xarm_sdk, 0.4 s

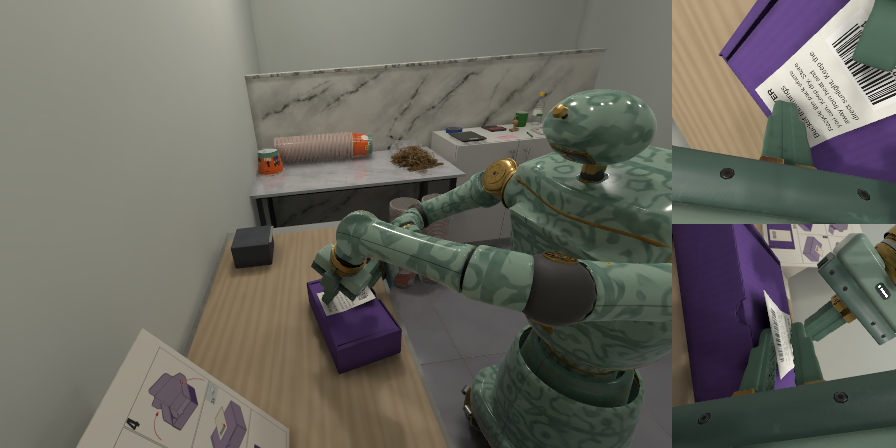R 602 -92 94, 75 64 -15, 19 2 98, 16. L 689 -78 90, 27 -33 -90, -59 69 -43, 0. Base. Camera 774 467 567, -18 -86 -47, -97 24 -6
right.set_servo_cartesian([602.1, -92.2, 94.0, 99.0, -6.3, 129.7])
right.set_gripper_position(120)
left.set_servo_cartesian([688.7, -78.0, 90.5, -154.6, -0.5, -139.8])
left.set_gripper_position(0)
base.move(0.0, 0.0, 0.0)

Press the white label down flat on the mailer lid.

right.set_servo_cartesian([601.4, -92.0, 93.9, 99.2, -6.6, 129.7])
right.set_gripper_position(126)
left.set_servo_cartesian([689.3, -78.2, 82.1, -155.0, -0.6, -139.8])
left.set_gripper_position(1)
base.move(-0.2, 0.1, 0.0)
